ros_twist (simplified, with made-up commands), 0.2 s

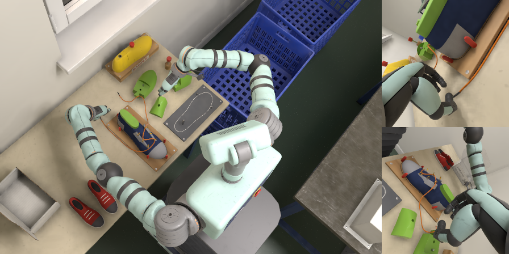R 457 -173 971, 20 0 -98, 2 100 0, 8, tips 14 25 90, 15 54 92, 6 37 62. L 611 53 821, 16 -3 -99, 18 98 0, 7, tips 15 -25 90, 15 -54 92, 6 -36 63. Base. Camera 39 414 2436, 15 -34 -93, -74 -66 12

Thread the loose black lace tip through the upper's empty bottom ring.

right_twist: {linear: {x: -0.026, y: -0.013, z: 0.000}, angular: {x: -0.01, y: -0.01, z: 0.09}}
right_gripper: {position: 0.008}
right_thumb: {thumb_x: 0.000, thumb_y: 0.000, thumb_z: 0.000}
right_index: {index_x: 0.000, index_y: 0.000, index_z: 0.000}
right_middle: {middle_x: 0.000, middle_y: 0.000, middle_z: 0.000}
left_twist: {linear: {x: -0.001, y: -0.002, z: -0.005}, angular: {x: 0.00, y: 0.00, z: 0.00}}
left_gripper: {position: 0.007}
left_thumb: {thumb_x: 0.000, thumb_y: 0.000, thumb_z: 0.000}
left_index: {index_x: 0.000, index_y: 0.000, index_z: 0.000}
left_middle: {middle_x: 0.000, middle_y: 0.000, middle_z: 0.000}
cmd_vel: {linear: {x: 0.000, y: 0.000}, angular: {z: 0.00}}
